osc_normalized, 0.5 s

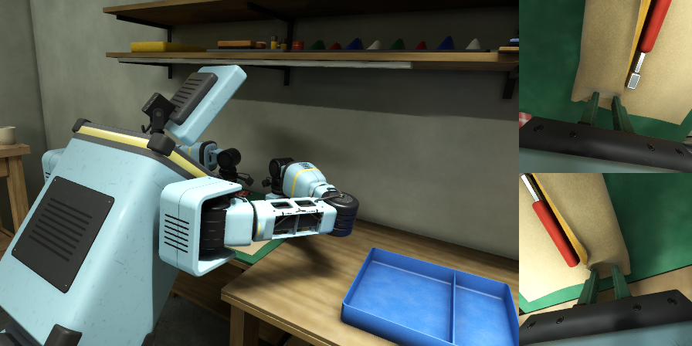R 520 -184 27, 0 0 -100, 99 -11 0, 24. L 503 32 27, 0 0 -100, -100 -5 0, 23. Base. Camera -428 -712 513, 81 53 -27, 56 -83 5

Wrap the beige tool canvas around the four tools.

[-0.002, -0.003, -0.038, 0.000, 0.000, 0.000, 0.57, 0.000, 0.006, -0.030, 0.000, 0.000, 0.000, 0.57, 0.000, 0.000, 0.000]
